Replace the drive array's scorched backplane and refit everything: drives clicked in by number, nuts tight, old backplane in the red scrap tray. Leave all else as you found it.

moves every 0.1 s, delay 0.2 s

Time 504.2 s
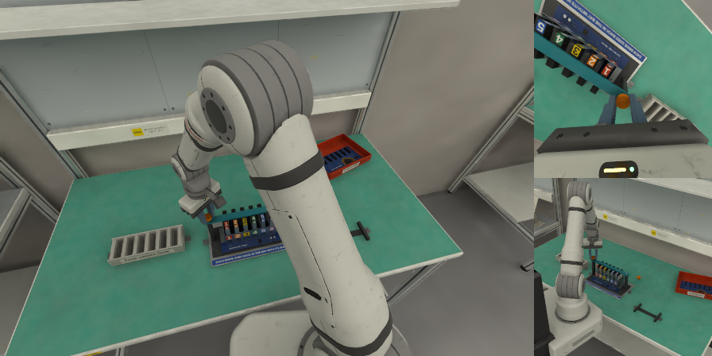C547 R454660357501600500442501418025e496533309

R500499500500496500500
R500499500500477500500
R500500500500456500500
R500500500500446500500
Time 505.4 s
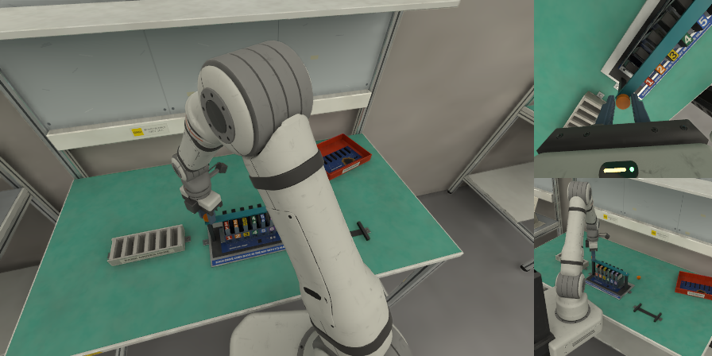C547 R454660357500600500588500453029e496533309

R500500500500445500500
R500500500500444500500
R500500500500444499500
R500500500500445499500
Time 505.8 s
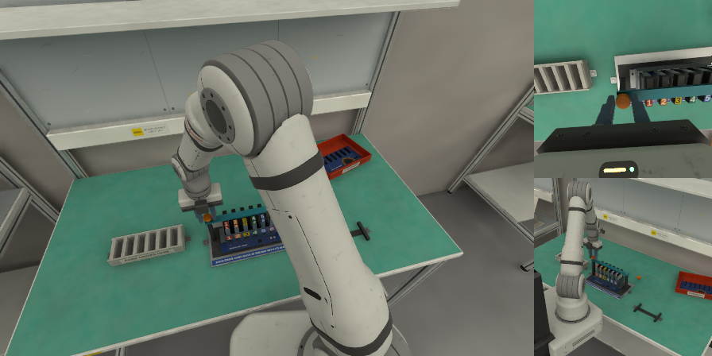C547 R454660357500600500594500534029e496533309

R500499500499445500500
R501499500499444500500
R500500500500444500500
R500500500500444500500
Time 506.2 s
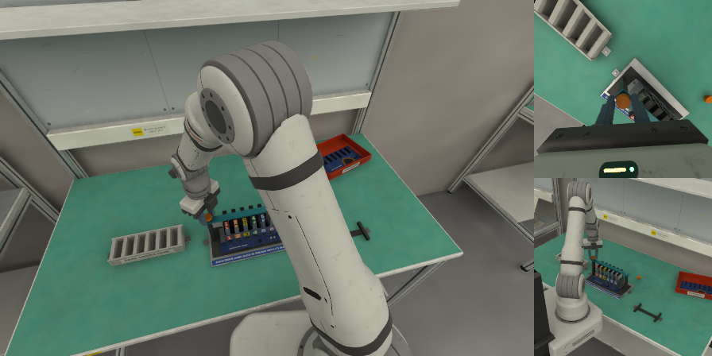C547 R454660357501600500538500593029e496533309

R500500500500444500500
R500500500500445500500
R500500500500445500500
R500500500500444500500
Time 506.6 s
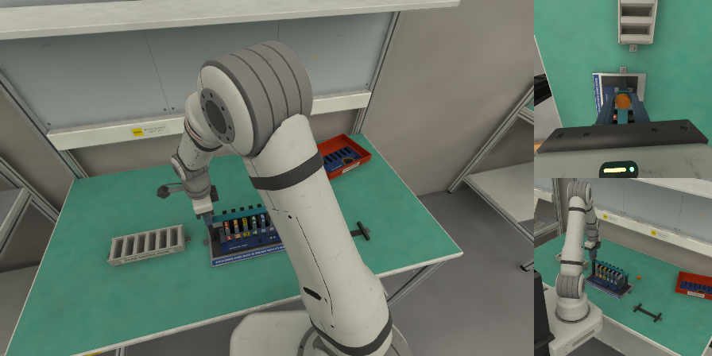C547 R454660357501600500456500590029e496533309

R500500500500444500500
R500500500500445500500
R500499500499445500500
R500499500499444500500
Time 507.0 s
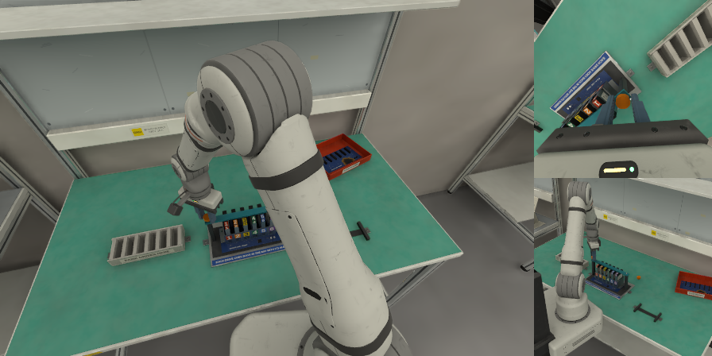C547 R454660357501600501402501518029e496533309

R500500500500448500471
R500500499500468500500
R500500499500488500500
hold
